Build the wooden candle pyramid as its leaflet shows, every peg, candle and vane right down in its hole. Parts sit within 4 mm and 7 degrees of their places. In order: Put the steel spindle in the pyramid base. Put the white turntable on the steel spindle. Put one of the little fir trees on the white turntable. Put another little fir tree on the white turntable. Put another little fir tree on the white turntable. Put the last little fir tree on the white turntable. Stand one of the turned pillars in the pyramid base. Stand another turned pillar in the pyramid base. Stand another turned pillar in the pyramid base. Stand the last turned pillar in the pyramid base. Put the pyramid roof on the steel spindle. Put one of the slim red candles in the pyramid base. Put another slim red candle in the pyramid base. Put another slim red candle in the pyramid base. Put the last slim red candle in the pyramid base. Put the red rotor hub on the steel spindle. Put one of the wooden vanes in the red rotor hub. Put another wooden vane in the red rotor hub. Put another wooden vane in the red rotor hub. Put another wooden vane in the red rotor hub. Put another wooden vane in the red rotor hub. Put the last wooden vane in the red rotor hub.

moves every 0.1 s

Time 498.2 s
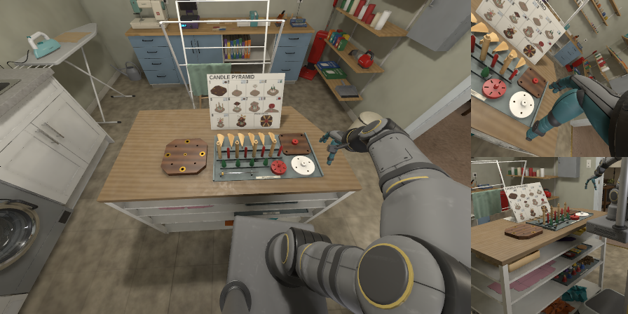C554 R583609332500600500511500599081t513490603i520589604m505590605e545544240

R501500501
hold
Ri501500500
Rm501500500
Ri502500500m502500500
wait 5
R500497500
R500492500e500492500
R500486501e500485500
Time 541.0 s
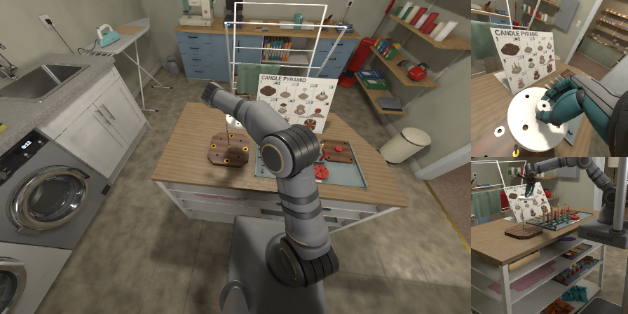C554 R507612384493591542599500515018t513519604i520550606m505549605e527559294

R461504502498501497500
R466507501
R477510500499501498500
R490510500
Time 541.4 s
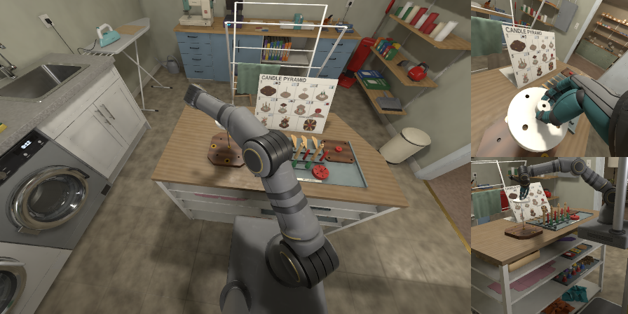C554 R494615384498592540599497513018t513519604i520550606m505549605e519568298

R497510500
R501508500
R501507500t501517496
R501504500
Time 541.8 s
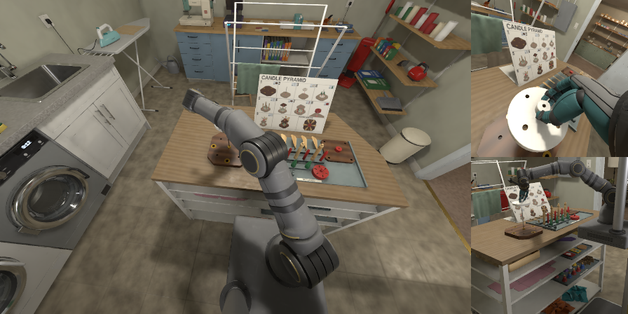C554 R492618384498592540599496513018t513519604i520550606m505549605e518570299

hold
hold
hold
R502504500
R503510500
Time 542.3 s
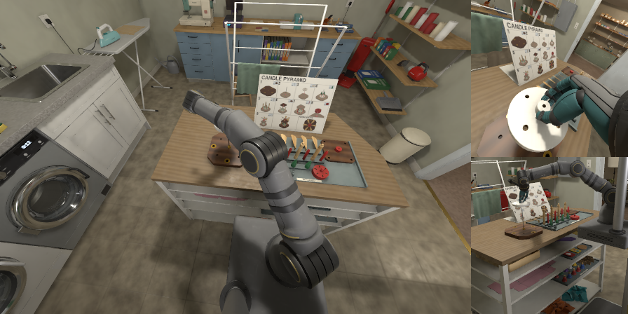C554 R492619384498592540599496513018t512519605i520550606m505549605e518570299

R506517500
R507521499
R506527499
R504533499
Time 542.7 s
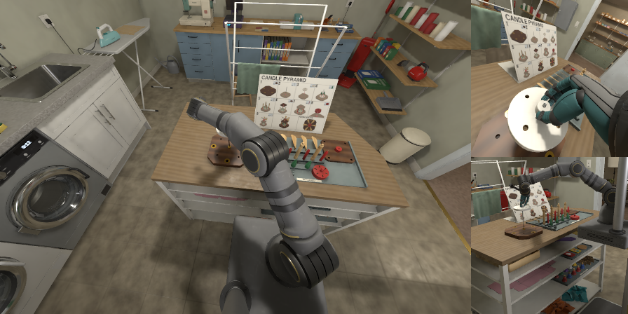C554 R494626384498592540599496513018t512519605i520550606m505549605e518570300

R503539500
R502541500
R502542500
R501542500e492516506
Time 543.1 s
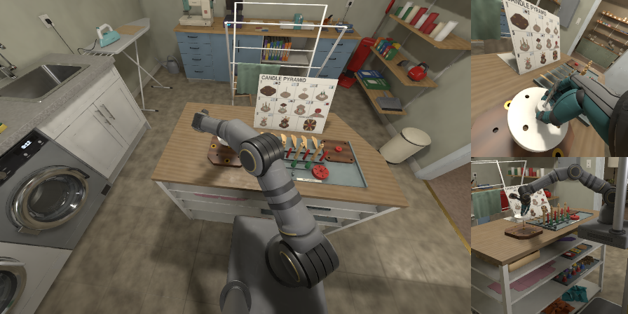C554 R495643384498592540599496513018t512519605i520550606m505549605e517575303

R501540500
R501535500
R502526500
R501517500t500517496
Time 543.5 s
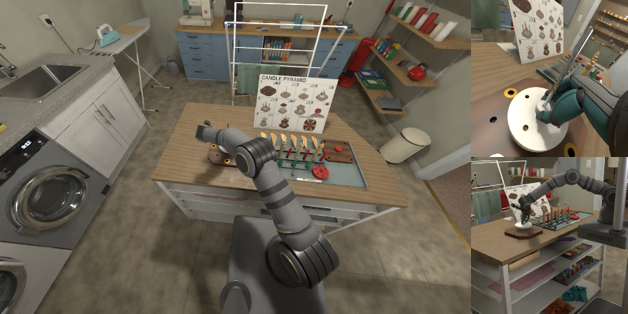C554 R495657384498592540599496513018t512519605i520550606m505549605e515581305

R501510499
R501507499
hold
hold
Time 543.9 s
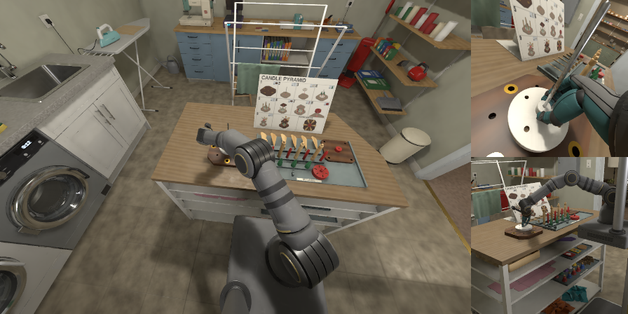C554 R495660384498592540599496513018t511519604i520549606m505549605e514583306

R501500500t502515496i499492497m500493496
R501499500t501506499i500497499m500497499
Rt500499500i500501500m500501500
R501498500t500499500
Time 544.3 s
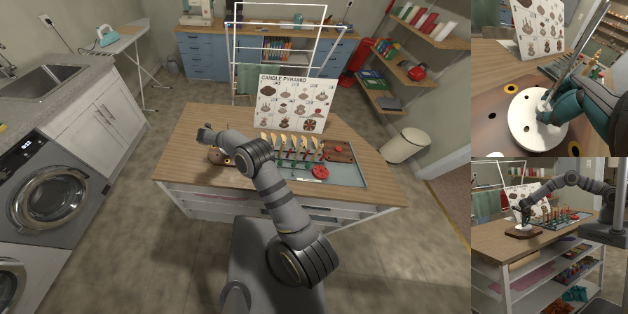C554 R495660384498592540599496513019t511518605i520550606m505549605e514583305

R501497500t500499500i499502500m500502500
R501496500t500498500i499502500m500502500
R501496500t500496500i500505500m500505500
R501496500t501492500i500513500m500513500
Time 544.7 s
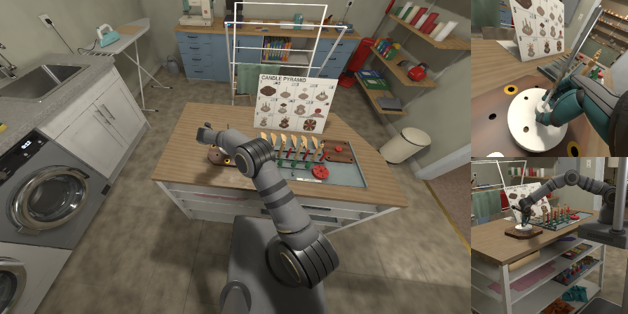C554 R495659384498592540599496513025t511515605i519553606m505552605e515582305

Rt501494500i500513500m500513500
R502497499t501498500
R505494494t501502500
R511491488
